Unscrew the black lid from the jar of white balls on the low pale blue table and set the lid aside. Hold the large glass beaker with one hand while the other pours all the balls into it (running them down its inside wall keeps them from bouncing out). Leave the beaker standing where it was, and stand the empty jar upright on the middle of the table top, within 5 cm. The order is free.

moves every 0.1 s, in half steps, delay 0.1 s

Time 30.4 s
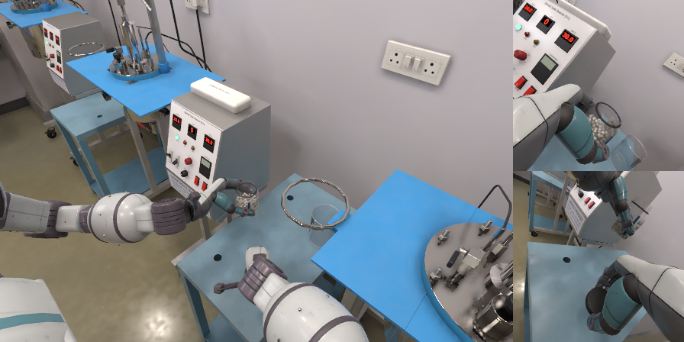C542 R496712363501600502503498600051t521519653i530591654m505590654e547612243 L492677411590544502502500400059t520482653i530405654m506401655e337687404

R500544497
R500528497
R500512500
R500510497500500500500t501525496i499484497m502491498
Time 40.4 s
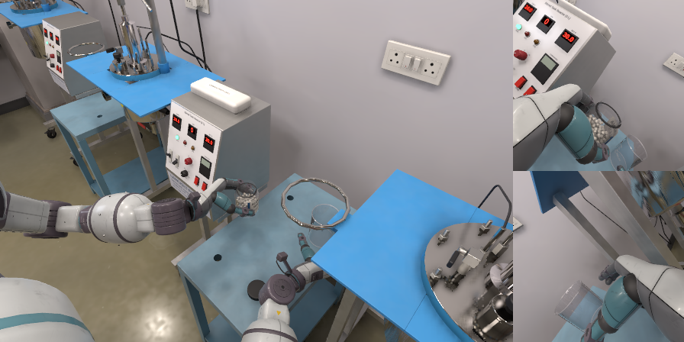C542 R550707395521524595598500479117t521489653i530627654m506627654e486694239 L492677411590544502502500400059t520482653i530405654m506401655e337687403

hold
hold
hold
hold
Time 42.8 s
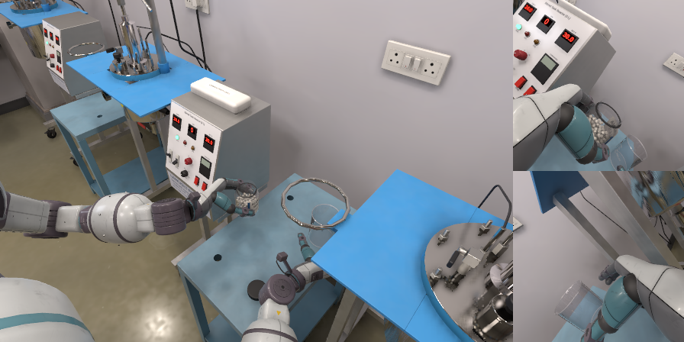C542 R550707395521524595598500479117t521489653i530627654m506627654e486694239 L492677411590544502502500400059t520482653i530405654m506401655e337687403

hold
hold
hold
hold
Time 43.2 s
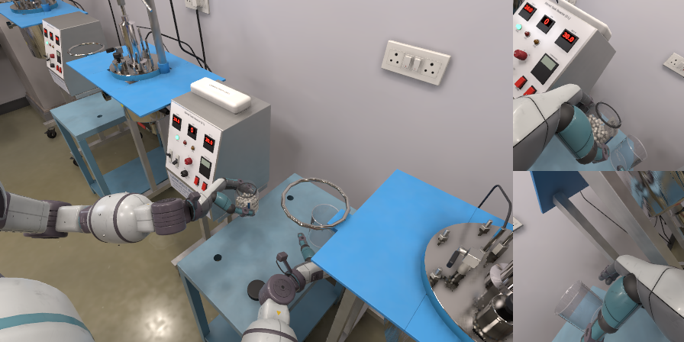C542 R550707395521524595598500479117t521489653i530627654m506627654e486694239 L492677411590544502502500400059t520482653i530405654m506401655e337687403

hold
hold
hold
hold
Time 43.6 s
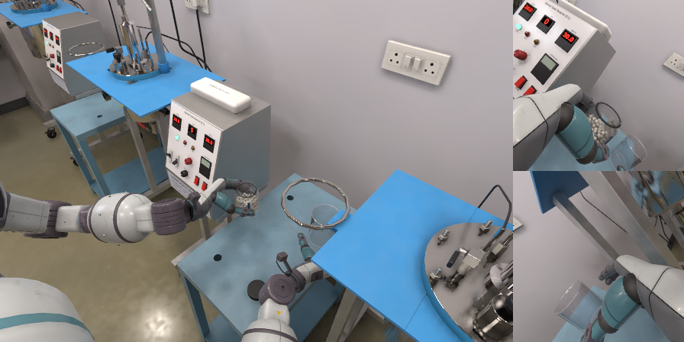C542 R550707395521524595598500479117t521489653i530627654m506627654e486694239 L492677411590544502502500400059t520482653i530405654m506401655e337687403

hold
hold
hold
hold
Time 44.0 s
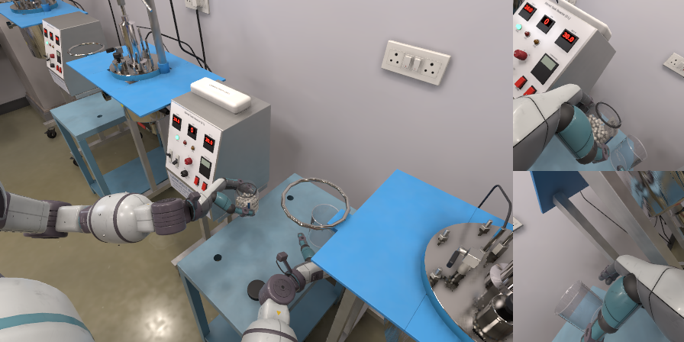C542 R550707395521524595598500479117t521489653i530627654m506627654e486694239 L492677411590544502502500400059t520482653i530405654m506401655e337687403

hold
hold
hold
hold
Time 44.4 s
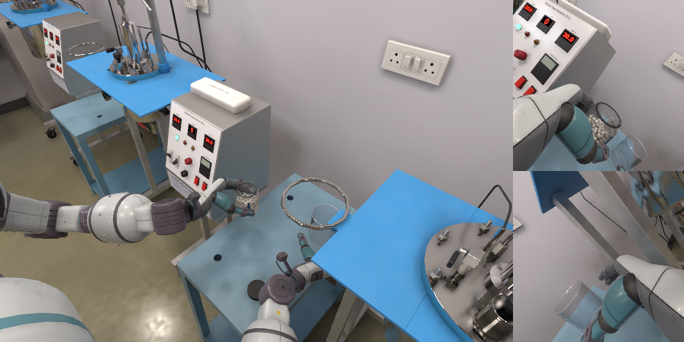C542 R550707395521524595598500479117t521489653i530627654m506627654e486694239 L492677411590544502502500400059t520482653i530405654m506401655e337687403

hold
hold
hold
hold
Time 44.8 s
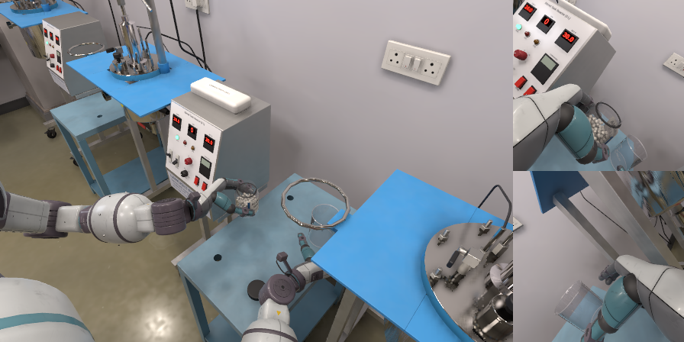C542 R550707395521524595598500479117t521489653i530627654m506627654e486694239 L492677411590544502502500400059t520482653i530405654m506401655e337687403

hold
hold
hold
hold
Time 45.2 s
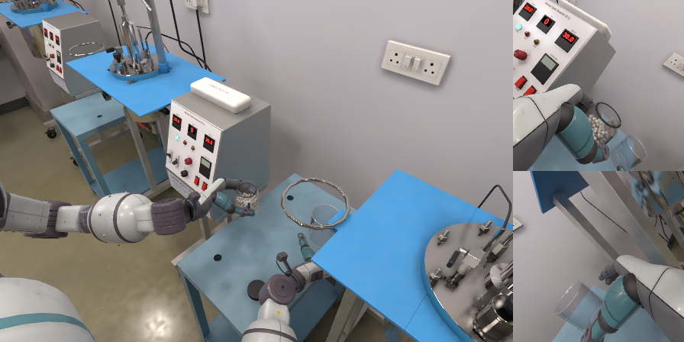C542 R550707395521524595598500479117t521489653i530627654m506627654e486694239 L492677411590544502502500400059t520482653i530405654m506401655e337687403

hold
hold
hold
hold
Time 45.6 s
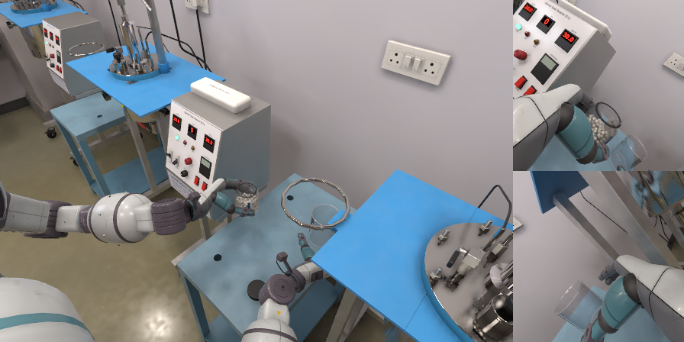C542 R550707395521524595598500479117t521489653i530627654m506627654e486694239 L492677411590544502502500400059t520482653i530405654m506401655e337687403

hold
hold
hold
hold
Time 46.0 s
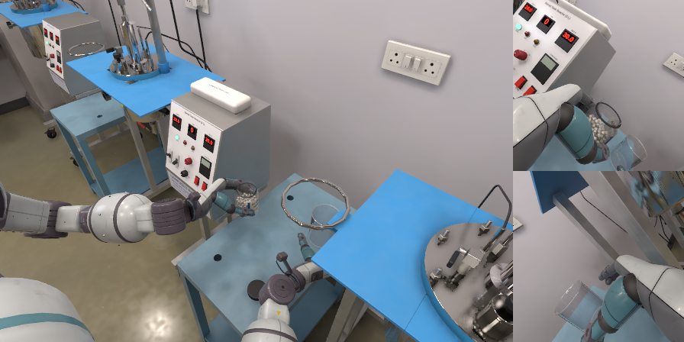C542 R550707395521524595598500479117t521489653i530627654m506627654e486694239 L492677411590544502502500400059t520482653i530405654m506401655e337687403

hold
hold
hold
hold
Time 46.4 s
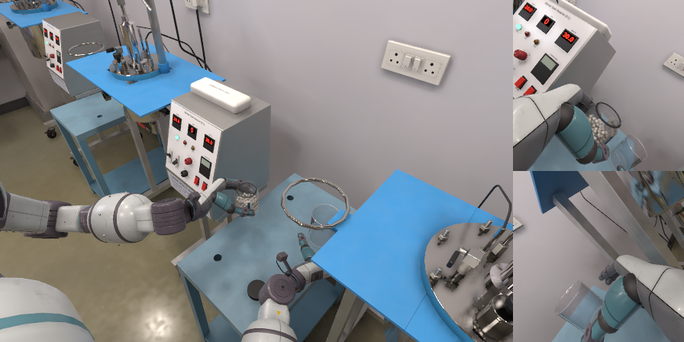C542 R550707395521524595598500479117t521489653i530627654m506627654e486694239 L492677411590544502502500400059t520482653i530405654m506401655e337687403

hold
hold
hold
hold
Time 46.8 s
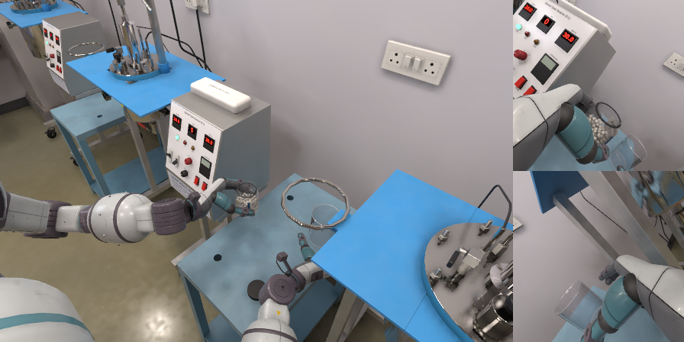C542 R550707395521524595598500479117t521489653i530627654m506627654e486694239 L492677411590544502502500400059t520482653i530405654m506401655e337687403

R510498507500488500500t500503500i500496500m500497500e508494496 L506500499502504497500
R521498519500474500500t500504501i500497501m500499500e521488496 L514502498505510491500
R528504536500462500500t500509502i499495501m500497500e537482508 L526510500509520479500
R525516552500458500500t500501500i500499500 L536514500513526470500
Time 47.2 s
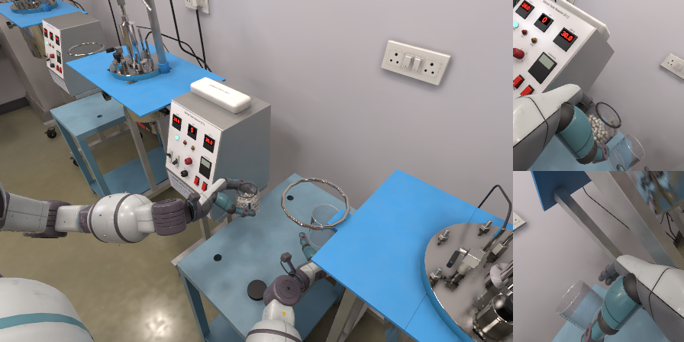C542 R551707396516524596599500484113t522491653i530624655m506626654e488693239 L493677411591542501500501400059t520482653i530405654m506401655e336687404

R519516555500458500500t500504500i500498500 L540516503520526465500
R512514547500464500500t500498499i500502499m500499500 L542516505526522462500e500536442
R505510529500476500500t500502500i500498500m500496500 L539514505528512466500e517554415
R501506518500484500500t500504500i500494500m500492500 L534512506531500473500e533562394
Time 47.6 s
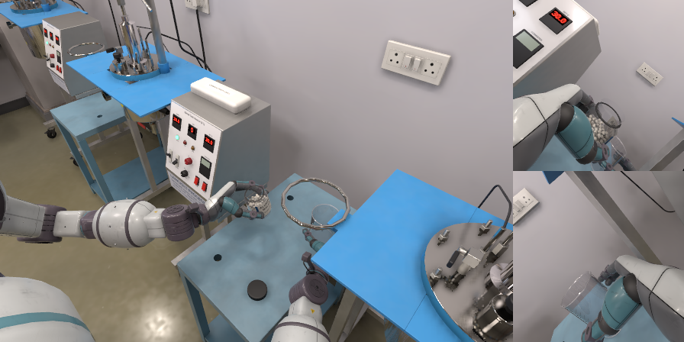C542 R554710407486524596599500514106t522496654i530622655m506624654e499687244 L502679411597521488484517403059t520482653i530405654m506401655e333690398

R500504510t500508500i500491500m500490500 L531508512531490479500e549562387
R501502506500496500500t500510500i500490500m500489500 L534508518534478488500e561550401
Rt500509500i500495500m500495500 L537508524537470498500e570538425
R500498500t500507500i500496500m500497500 L539500528535462507500e573524451
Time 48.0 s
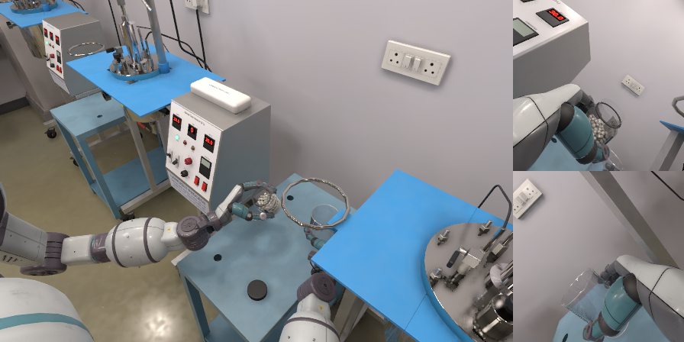C542 R554711410479524595598500521089t522503654i530613655m506613654e503684246 L509681413599510495492540409059t520482653i530405654m506401655e342701379

Rt500519500i500489501m500494500 L541500532531462516500e575516465
Rt501531498i500480500m500489499 L546498535524462524500e580508475
L551504539520464530500e579496505
Rt502533497i499478499m500487499 L558504542516468535500e581486529
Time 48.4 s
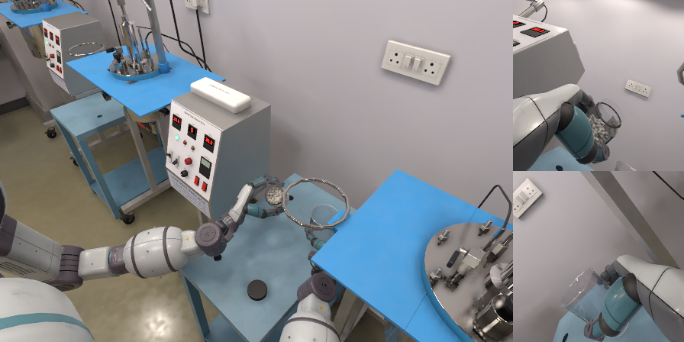C542 R554711410479524595598500521085t521506654i530611655m506612654e503684246 L517682421596517523509560420059t520482653i530405654m506401655e356705371

L565508550512476540500e583474556
L573510553505484542500e586468559
Ri500479499 L574512555500490543500e584466552
L570512546494496538500e577468541
